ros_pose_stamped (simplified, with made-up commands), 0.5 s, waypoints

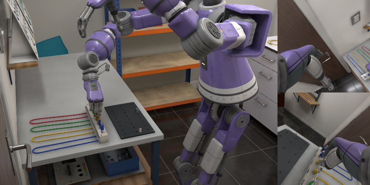R 519 -13 82, 4 0 -100, 5 100 0, 0, tips 16 36 124, 16 56 125, 6 45 62, -10 43 56. L 535 209 496, 0 0 -100, -100 0 0, 96, tips 15 12 123, 21 -106 124, 4 -106 125, -13 -107 122. Base. Camera 765 1157 773, -31 -84 -45, -94 35 -1
right_pose: {position: {x: 0.5186, y: -0.0132, z: 0.0818}, orientation: {x: 0.024, y: 1.000, z: 0.000, w: 0.019}}
right_gripper: {position: 0.0000}
right_thumb: {thumb_x: 0.0162, thumb_y: 0.0356, thumb_z: 0.1237}
right_index: {index_x: 0.0161, index_y: 0.0558, index_z: 0.1249}
right_middle: {middle_x: 0.0063, middle_y: 0.0450, middle_z: 0.0623}
right_ring: {ring_x: -0.0099, ring_y: 0.0434, ring_z: 0.0558}
left_pose: {position: {x: 0.5354, y: 0.2090, z: 0.4965}, orientation: {x: 0.707, y: -0.707, z: 0.002, w: 0.001}}
left_gripper: {position: 0.0960}
left_thumb: {thumb_x: 0.0151, thumb_y: 0.0120, thumb_z: 0.1231}
left_index: {index_x: 0.0211, index_y: -0.1057, index_z: 0.1242}
left_middle: {middle_x: 0.0040, middle_y: -0.1062, middle_z: 0.1253}
left_ring: {ring_x: -0.0125, ring_y: -0.1069, ring_z: 0.1215}
base: {forward: 0.0000, left: 0.0000, turn_left: 0.000}

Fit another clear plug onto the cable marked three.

right_pose: {position: {x: 0.5186, y: -0.0134, z: 0.0842}, orientation: {x: 0.036, y: 0.999, z: 0.000, w: 0.001}}
right_thumb: {thumb_x: 0.0176, thumb_y: 0.0514, thumb_z: 0.1179}
right_index: {index_x: 0.0186, index_y: 0.0421, index_z: 0.1202}
right_middle: {middle_x: 0.0063, middle_y: 0.0451, middle_z: 0.0622}
right_ring: {ring_x: -0.0099, ring_y: 0.0435, ring_z: 0.0559}
left_pose: {position: {x: 0.5360, y: 0.2092, z: 0.4966}, orientation: {x: 0.707, y: -0.707, z: 0.002, w: 0.001}}
